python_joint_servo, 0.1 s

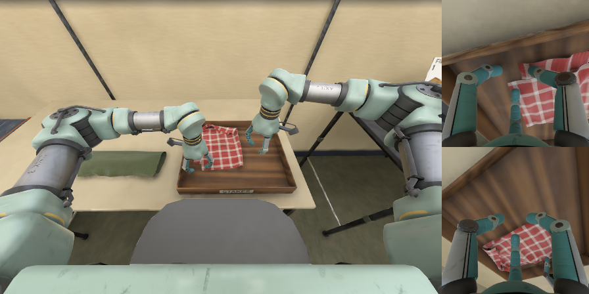R joints 94 35 -95 106 -121 105 96, 480 -152 90, 0 0 -100, -53 85 0, 44, tips 0 -30 147, 26 15 147, -26 15 147. L joints 81 28 -91 113 -133 107 68, 434 91 23, 0 0 -100, 95 31 0, 51, tips 0 33 146, 29 -17 146, -29 -17 147. Torso joints 280. Base. Head 0 50. Camera 103 0 531, 64 0 -77, 0 -100 0
right.servo_j([1.639, 0.618, -1.655, 1.853, -2.107, 1.827, 1.672])
right.gripper.move(0.044)
right.move_thumb(0.000, -0.030, 0.147)
right.move_index(0.026, 0.015, 0.147)
right.move_middle(-0.026, 0.015, 0.147)
left.servo_j([1.420, 0.497, -1.584, 1.965, -2.327, 1.870, 1.186])
left.gripper.move(0.051)
left.move_thumb(0.000, 0.033, 0.146)
left.move_index(0.029, -0.017, 0.146)
left.move_middle(-0.029, -0.017, 0.147)
torso.move(0.280)
base.move(0.000, 0.000, 0.000)
head.move(-0.001, 0.871)

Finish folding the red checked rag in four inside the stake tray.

right.move_index(0.027, 0.016, 0.147)
left.servo_j([1.414, 0.496, -1.587, 1.963, -2.332, 1.865, 1.188])
left.gripper.move(0.044)
left.move_thumb(0.000, 0.028, 0.146)
left.move_index(0.025, -0.015, 0.146)
left.move_middle(-0.025, -0.015, 0.147)
